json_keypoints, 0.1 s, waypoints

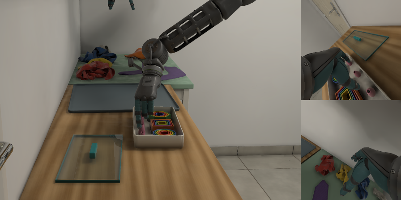R 432 -299 349, 1 1 -100, 100 0 1, 96, tips 15 -12 123, 21 106 124, 4 106 125, -13 107 122. L 399 651 54, -1 0 -100, -31 -95 0, 53, tips 15 0 125, 15 -94 126, 6 -43 71, -10 -40 64. Base. Camera 508 1805 447, -11 -96 -27, -99 11 2
{"right": {"points": [431.1, -300.1, 469.0, 373.8, -299.2, 348.7, 489.8, -299.1, 349.4], "thumb": [14.9, -12.0, 123.1], "index": [21.1, 105.6, 124.2], "middle": [4.0, 106.3, 125.3], "ring": [-12.5, 106.7, 121.6]}, "left": {"points": [400.4, 651.1, 173.7, 388.2, 616.4, 53.7, 410.7, 686.2, 53.7], "thumb": [14.7, 0.1, 124.6], "index": [14.8, -93.8, 126.0], "middle": [6.5, -42.8, 71.2], "ring": [-10.3, -40.4, 64.3]}, "base": [0.0, 0.0, 0.000]}

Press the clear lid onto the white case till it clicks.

{"right": {"points": [431.9, -299.0, 469.3, 374.0, -299.0, 349.3, 490.0, -298.9, 349.3]}, "left": {"points": [401.1, 651.5, 210.2, 388.4, 615.7, 90.3, 411.6, 687.4, 90.2], "thumb": [14.8, 1.4, 124.5], "index": [15.0, -94.9, 125.9], "middle": [6.5, -43.2, 74.2], "ring": [-9.5, -40.6, 66.0]}, "base": [0.0, 0.7, 0.000]}
